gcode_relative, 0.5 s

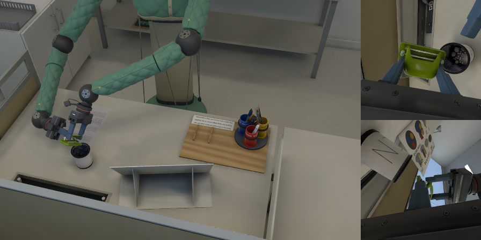R 862 -381 141, 48 87 7, -70 33 64, 0. L 930 -318 210, 64 -29 -71, -64 30 -71, 65. Base. Camera 2026 311 1519, -68 -9 -72, -10 99 -3

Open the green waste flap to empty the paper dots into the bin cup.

T1 G91 G1 X23.8 Y39.9 Z3.6 A0.6 B-0.4 C0.1 S0.1
T2 G91 G1 X0.4 Y0.2 Z-0.3 A0.0 B0.0 C0.0 S55.0
